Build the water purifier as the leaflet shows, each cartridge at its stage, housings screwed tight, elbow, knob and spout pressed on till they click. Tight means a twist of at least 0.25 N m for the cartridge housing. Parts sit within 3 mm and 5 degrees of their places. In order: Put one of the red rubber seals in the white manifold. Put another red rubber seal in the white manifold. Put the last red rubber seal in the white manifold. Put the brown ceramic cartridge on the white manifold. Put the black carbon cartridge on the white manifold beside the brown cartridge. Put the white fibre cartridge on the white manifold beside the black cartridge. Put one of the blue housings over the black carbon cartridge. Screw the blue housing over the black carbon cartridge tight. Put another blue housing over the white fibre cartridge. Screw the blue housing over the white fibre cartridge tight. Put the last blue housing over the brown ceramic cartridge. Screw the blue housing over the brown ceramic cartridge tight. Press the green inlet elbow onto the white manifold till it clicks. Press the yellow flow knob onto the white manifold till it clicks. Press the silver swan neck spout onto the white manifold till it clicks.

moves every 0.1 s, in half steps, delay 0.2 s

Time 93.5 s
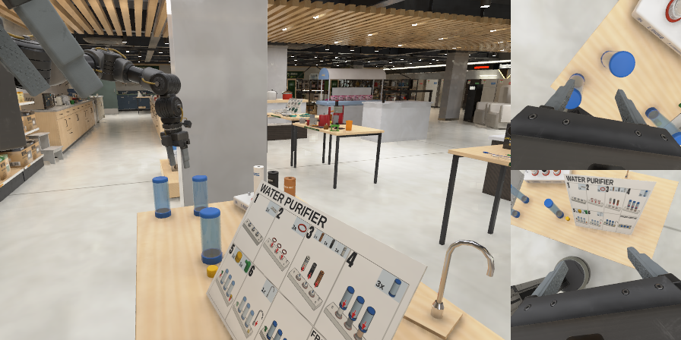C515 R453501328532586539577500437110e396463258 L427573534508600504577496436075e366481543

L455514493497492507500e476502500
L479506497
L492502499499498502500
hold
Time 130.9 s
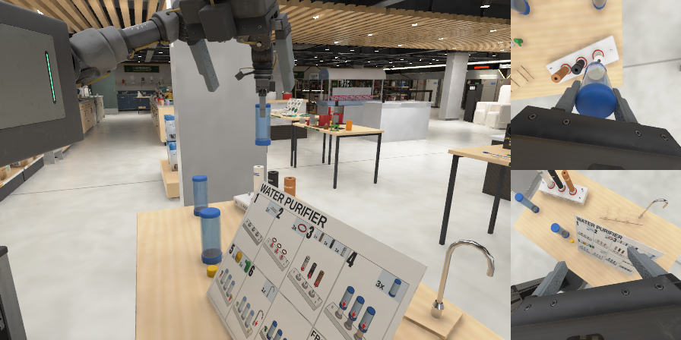C515 R498501368522586546591500458110e460463286 L507527542500600500504500600056e449451519

B501500502
B505500512
B512500529
L502502504 B518501544
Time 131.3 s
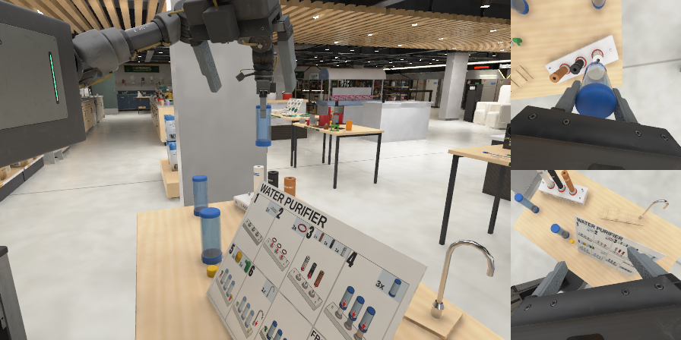C515 R499501369521586546591500458110e461464287 L508528544500600499504501600056e449451519

R508502512 B519501546
L502508510 B514501534
B506500515
R489496486 L494488489
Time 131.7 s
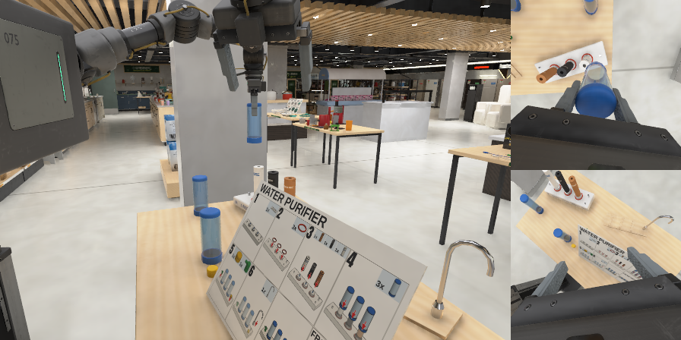C515 R507501383516586548595500468110e478464298 L498528558500600500494500600056e442451527

hold
R495498486
L503502500
hold
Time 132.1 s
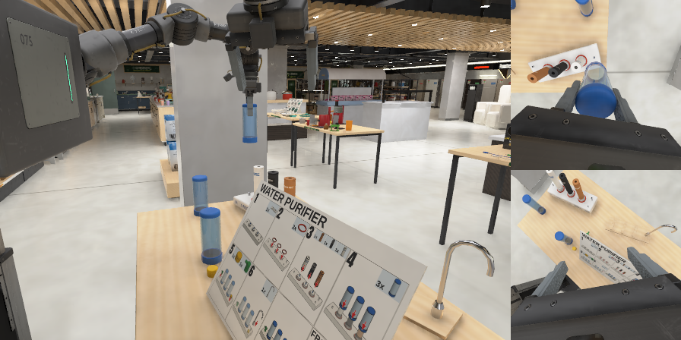C515 R508501387515586548595500470110e482463301 L494527562500600500491500600056e440451529

hold
hold
hold
hold
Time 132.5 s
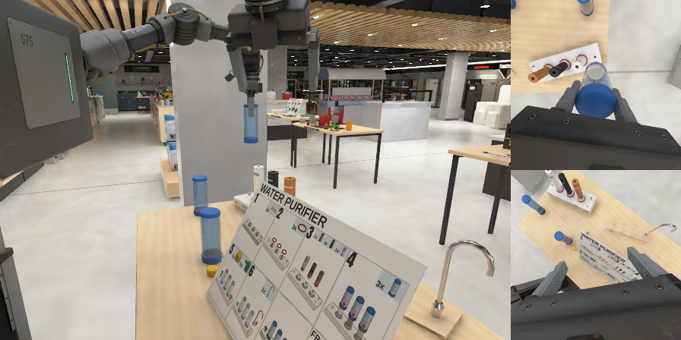C515 R509501388515587548595500470110e482464301 L496529562500600499491501600056e440451529

hold
B497500493
B491500478
L499498499 B484501461
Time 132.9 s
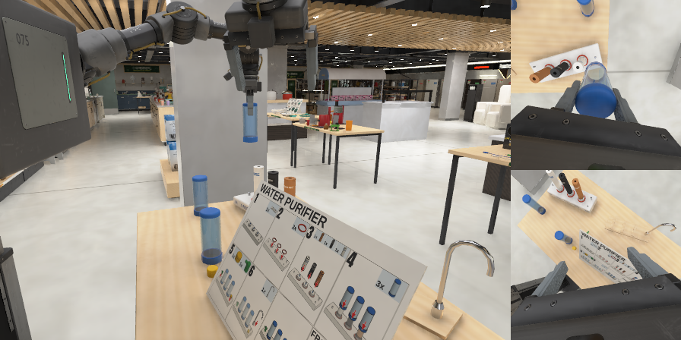C515 R509501386515586548595500470110e482463301 L495527561500600500491500600056e440451529

R491496489 B481501454
B484501459
B491500477
R505502507
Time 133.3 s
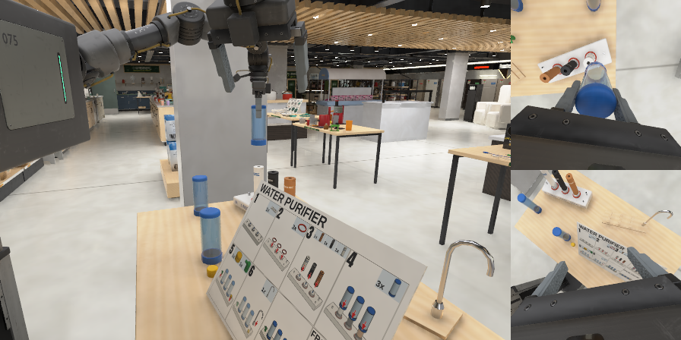C515 R502501375519587546592500461110e467463290 L505528549500600499500501600056e446451522

R511504519 L506512515
L505510514
hold
hold
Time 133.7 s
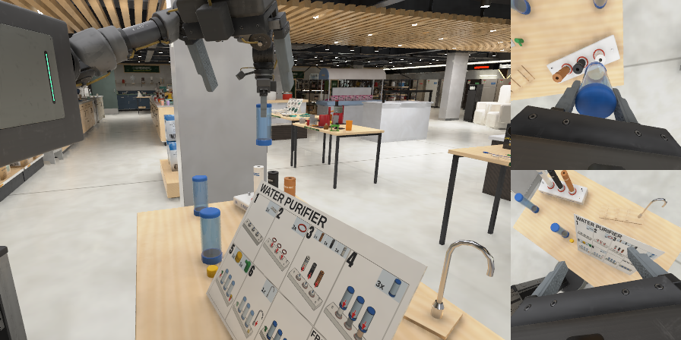C515 R498501368522586546590500457110e460464286 L508528542500600500505500600056e449451518

hold
hold
hold
hold
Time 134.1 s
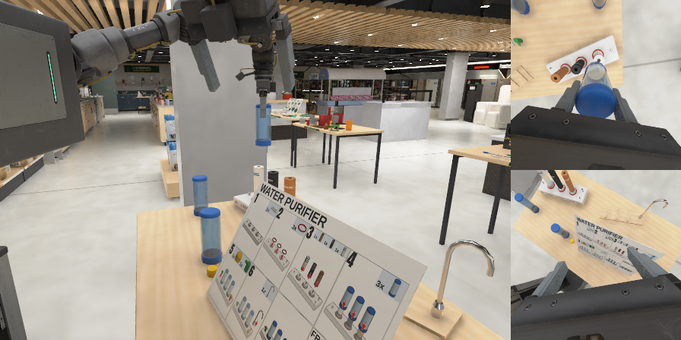C515 R498501368522586546591500458110e460463286 L508527543500600500504500600056e449451518

hold
B501500502
B506500514
B513500531
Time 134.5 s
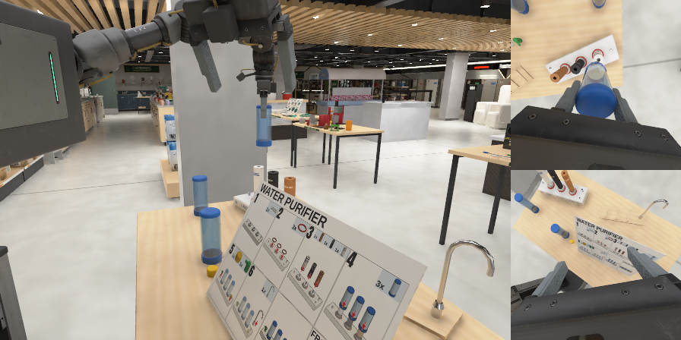C515 R499501369521586545591500458110e460463286 L508528544500600499504501600056e449451518

L501502506 B519501545
R508504512 B518501545
B513500531
L499498499
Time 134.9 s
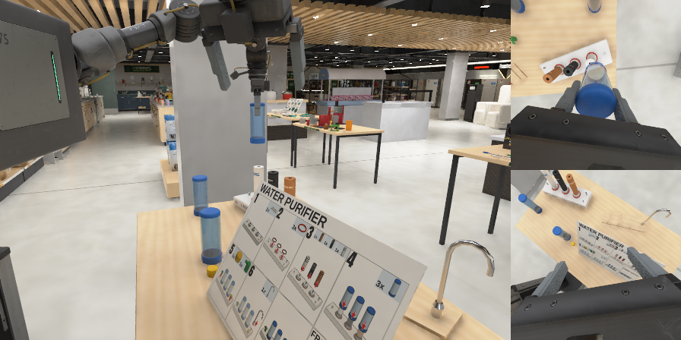C515 R504501378518586548594500465110e473463294 L501527553500600500497500600056e444450525

R489494486 L494488486
hold
hold
hold
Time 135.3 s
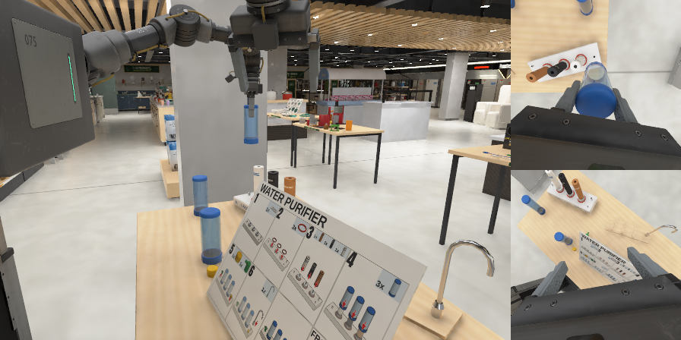C515 R509501389515587548595500470110e482463301 L496529563500600499491501600056e440451529

hold
hold
R497498497
hold
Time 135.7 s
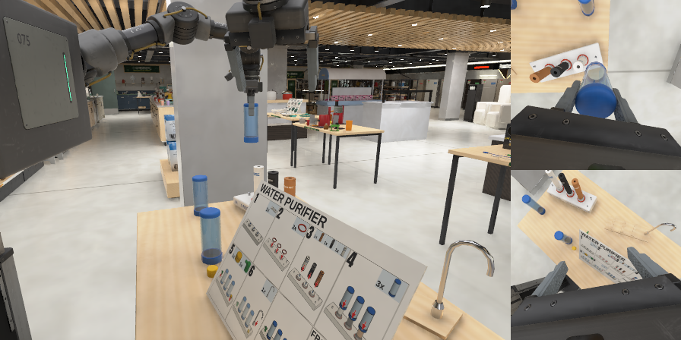C515 R509501387515586548595500470110e482464300 L496528561500600500491500600056e441451529

hold
hold
B496500492
B490500476
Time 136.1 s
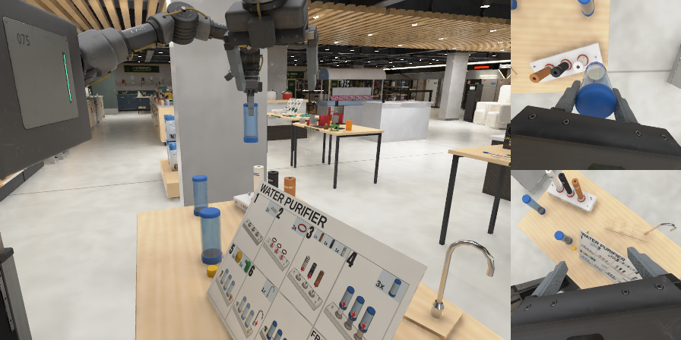C515 R509501386515586548595500470110e482463300 L496527560500600500491500600056e441451529

L497498497 B483501459
R491496489 L494490489 B481501453
B484501460
B492500479
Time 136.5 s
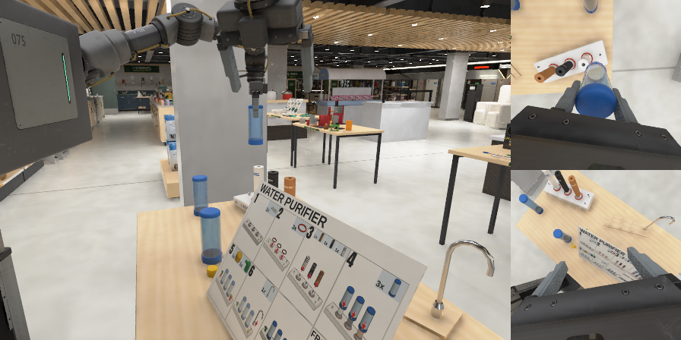C515 R505501380518587547593500464110e472463294 L502529554500600499497501600056e444451524

hold
R511504516 L508512516
L505510514
hold
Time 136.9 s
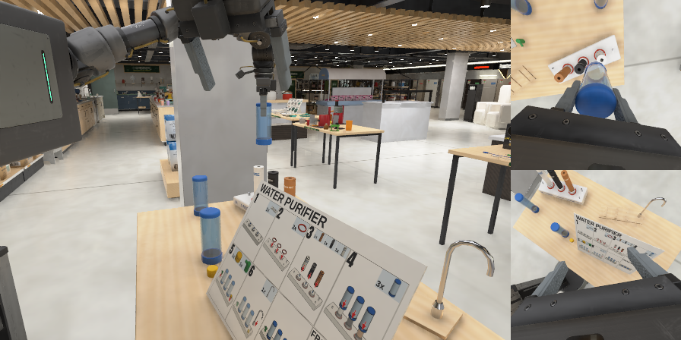C515 R497501366522586546590500457110e459464285 L508526540500600501505499600056e450450518

hold
hold
R500500497
hold
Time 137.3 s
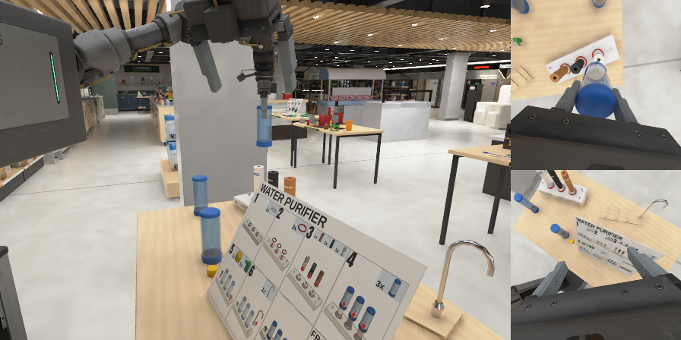C515 R498501369521586545591500458110e460463286 L508528543500600499504501600056e449451518

hold
hold
B502500504
B507500517
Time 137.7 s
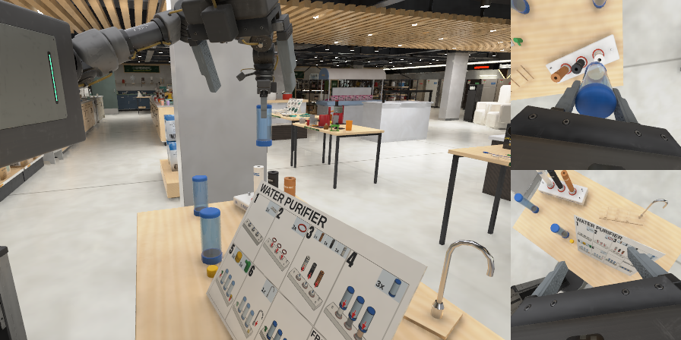C515 R499501369521586546591500458110e460464286 L508528543500600500504500600056e449451518

B514500534
R505502507 L502504507 B519501545
B518501544
B511500528
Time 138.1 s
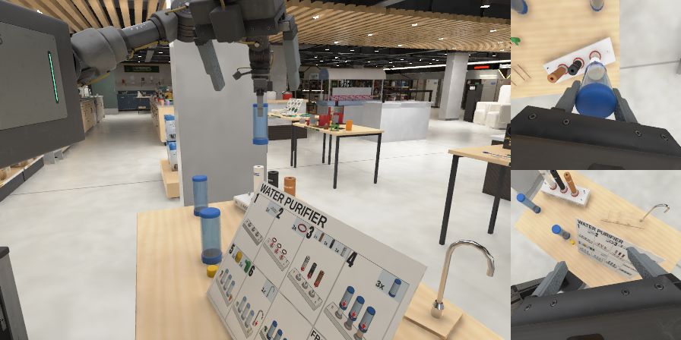C515 R501501373520586547592500462110e468463291 L504527548500600500500500600056e447451522

L497496497
R487494484 L492486486
hold
hold
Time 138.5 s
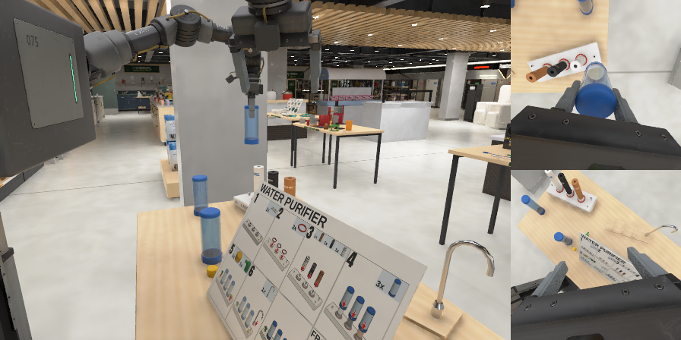C515 R510502390515587547595500470110e482463301 L496530563500600499491501600056e440451529

hold
hold
hold
hold
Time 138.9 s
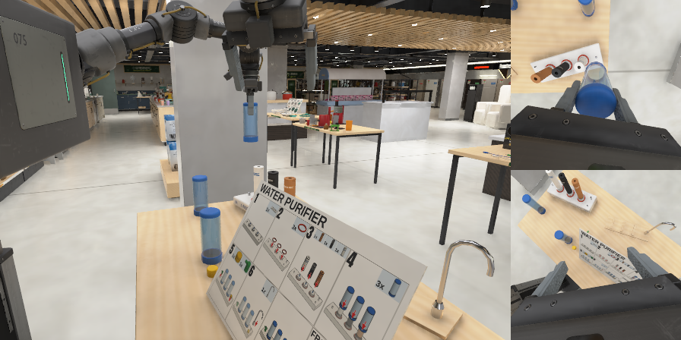C515 R508501386516586548595500470110e481464300 L496527560500600500492500600056e440450529

hold
hold
B499500499
B495500489
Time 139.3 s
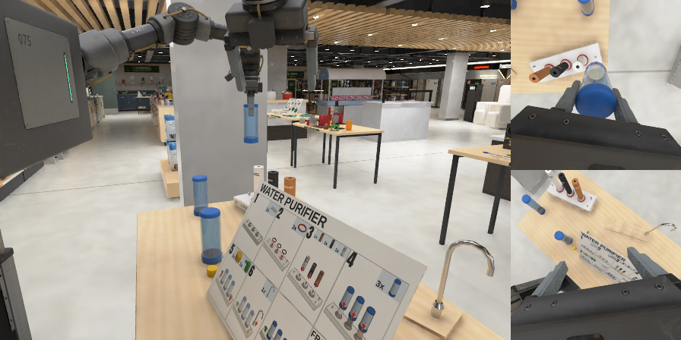C515 R508501387515586548595500470110e482464300 L496528561500600500492500600056e441451529

B488500472
L497496494 B483501457
R493496487 B481501453
B485501464
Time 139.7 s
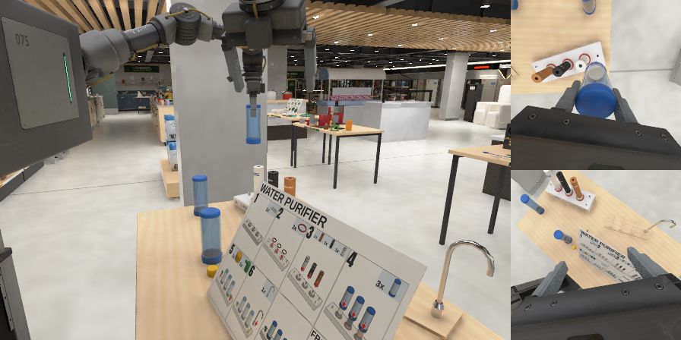C515 R507502383517587547594500467110e476464297 L500529558500600499495501600056e442451526

R498500496 B493500483
R504502511 L504506511
L507512518
hold
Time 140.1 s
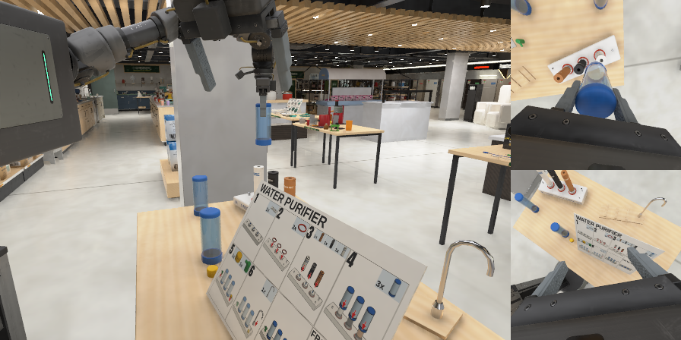C515 R496501365522586546590500457110e459464285 L508526539500600501505499600056e450450517

hold
hold
R495498491
hold
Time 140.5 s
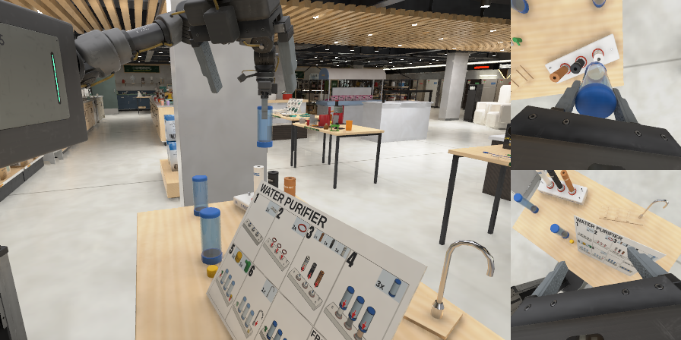C515 R499501369521587545591500457110e460464286 L509529544500600499505501600056e449451518

hold
hold
hold
B503500506
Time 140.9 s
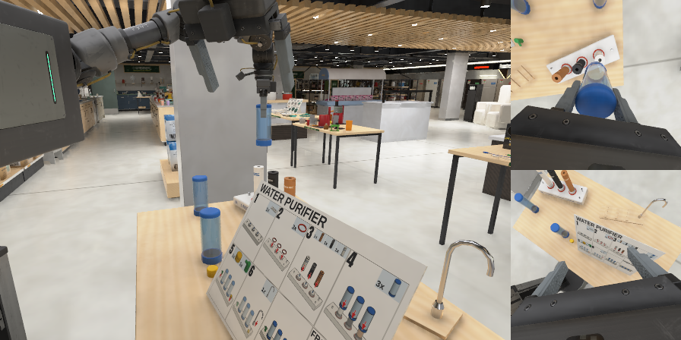C515 R498501368522586546590500457110e460464286 L508528542500600500505500600056e449451518

B509500521
L500498500 B516501538
R506502508 L504506508 B519501546
B517501540
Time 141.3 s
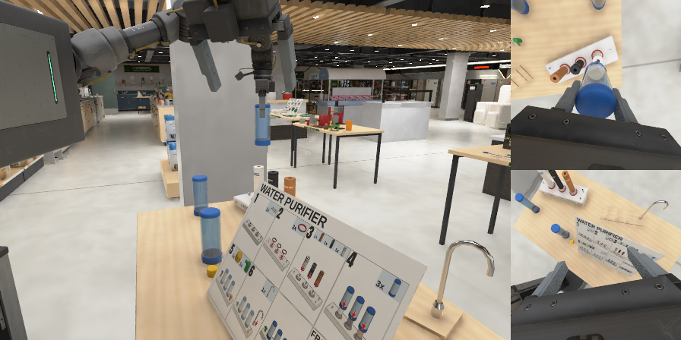C515 R499501370521586546591500459110e464464288 L506527545500600500502500600056e448451520

R502500507 B510500523
hold
R489494483 L493484484
hold
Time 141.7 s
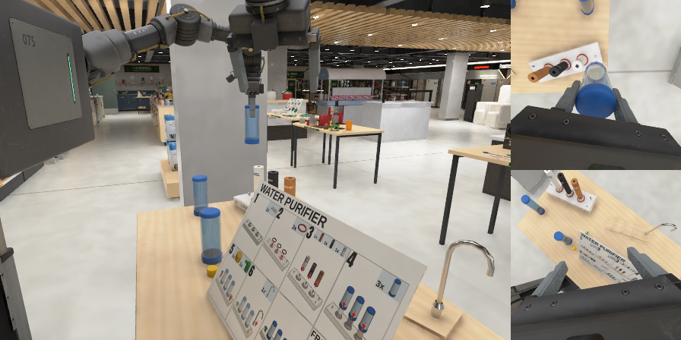C515 R510502389515587547595500470110e482463301 L497530563500600499491501600056e440451529

hold
hold
hold
hold
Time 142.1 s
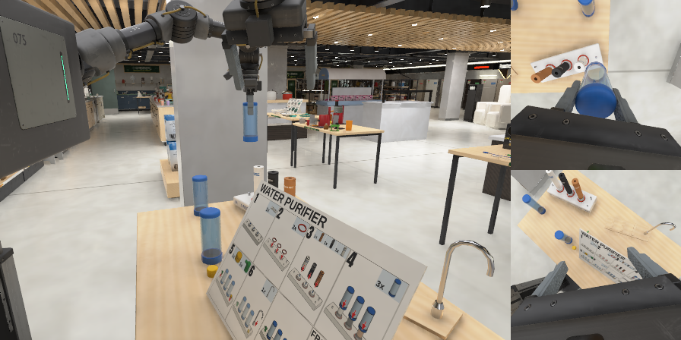C515 R508501385516586548595500470110e482463300 L496527559500600500492500600056e441450529

hold
hold
hold
B501500503
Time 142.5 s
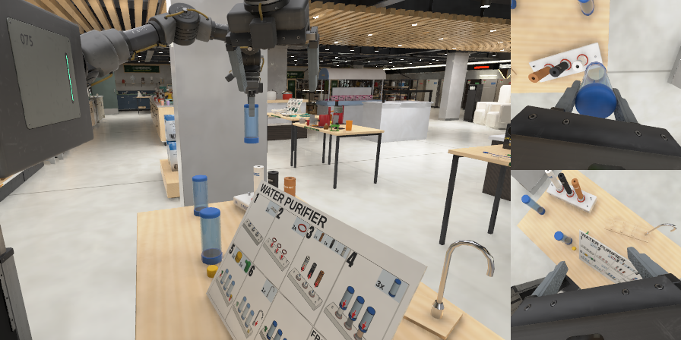C515 R509501387515586548595500470110e482463300 L496528561500600499492501600056e441451529

B506500514
B513500531
R501500504 L499502504 B518501544
R504502507 B518501545
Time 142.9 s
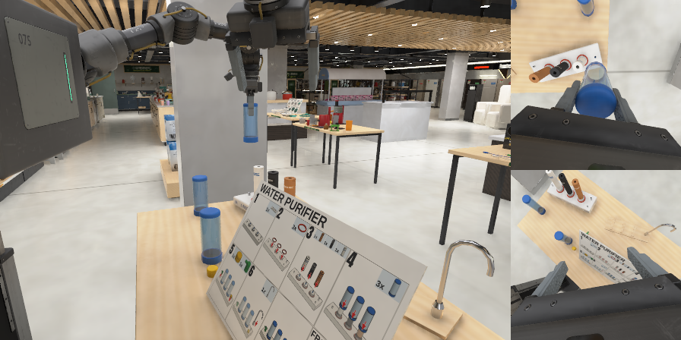C515 R510501388515586548596500471110e484463302 L495527562500600500490500600056e440451530

L500502506 B514500533
hold
R493496488 L497492490
L496488485
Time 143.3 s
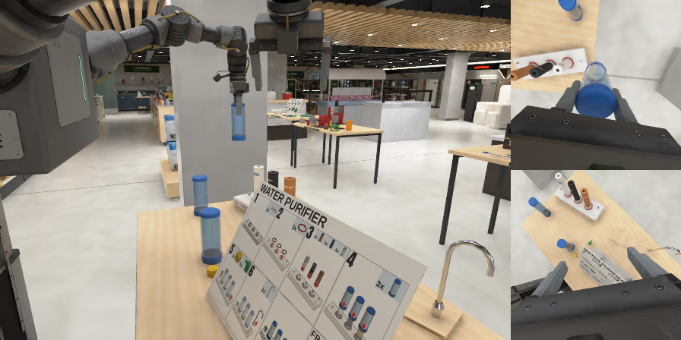C515 R518501407509587549598500482110e501463317 L482529578500600499479501598056e430451538

hold
hold
hold
hold
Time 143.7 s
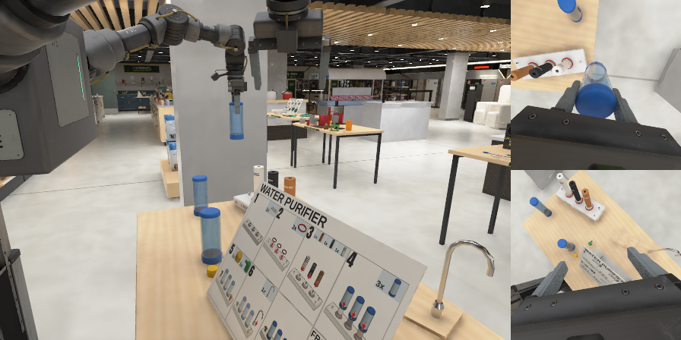C515 R516501405509586550598500482110e502463317 L481527576500600500478500598056e431450538

hold
hold
hold
hold
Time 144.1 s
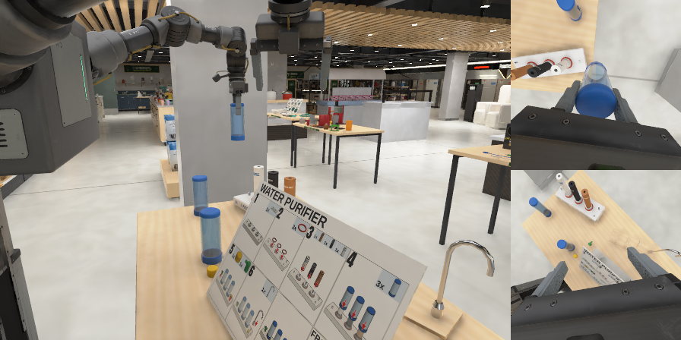C515 R517501407509587549598500482110e502463317 L482528578500600499479501598056e431451538

B500500494
B500500480
B500500462
R500500490 L504494492 B500500447
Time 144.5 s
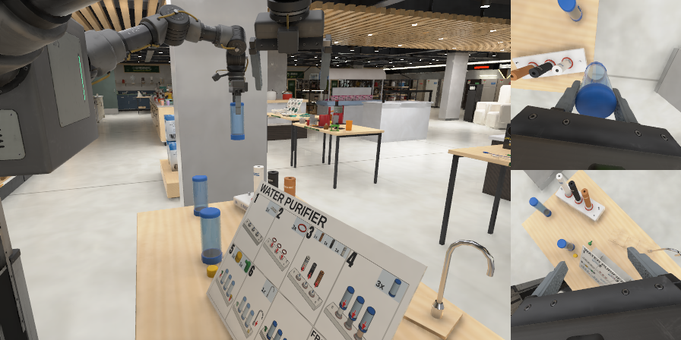C515 R517501406509586550598500482110e501463316 L482528577500600500479500598056e431451538

L505494488 B500500436
B500500432
R500500497 B500500436
B500500446
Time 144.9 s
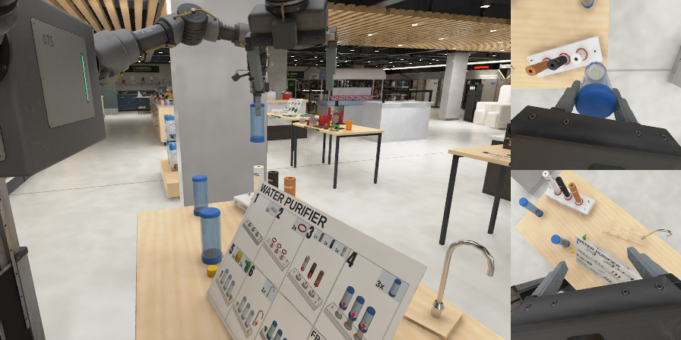C515 R516501386516586548595500468110e488463300 L507528560500600499493501600056e451451529

B500500459
B500500477
R499498504 L497500505 B495500492
R501500506 L497500505 B483500500
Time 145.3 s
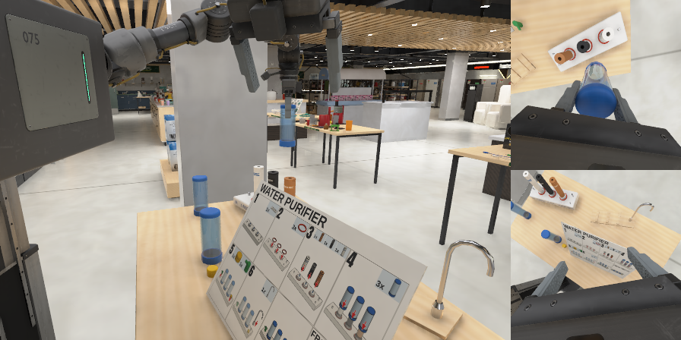C515 R513501363524586545588500453110e471464283 L531528537500600500509500600056e471451516

B468500501
B456500499
B452500498
B456500497
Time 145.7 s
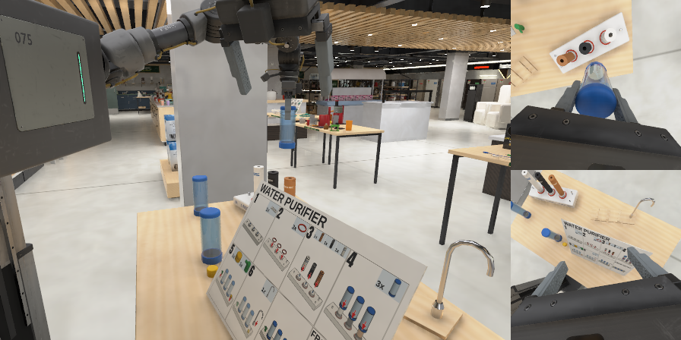C515 R508502363523587544588501453110e463464283 L528529537499600500510500599056e465451516

B468500498
B485500498
B497500491
B501500480
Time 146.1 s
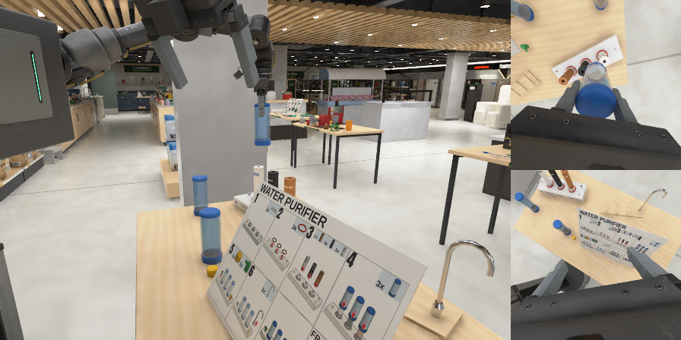C515 R484499364525586544588499452110e444463284 L505526537501600500511500599056e447450517

L506502499 B501500473
R485494493 L489488495 B500500477
R483490494
L492494502
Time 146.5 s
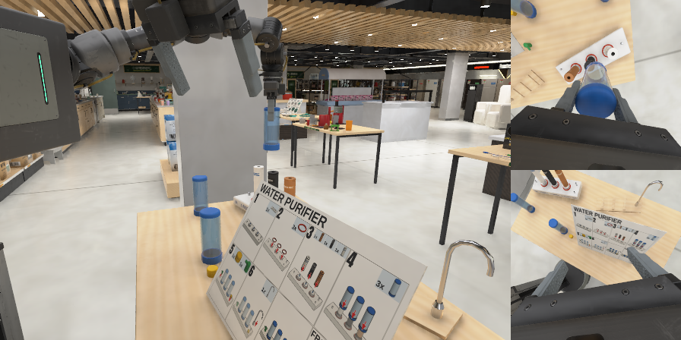C515 R487502357526587543585500447110e437464279 L516529529499600499516501599056e453451511

hold
hold
hold
hold
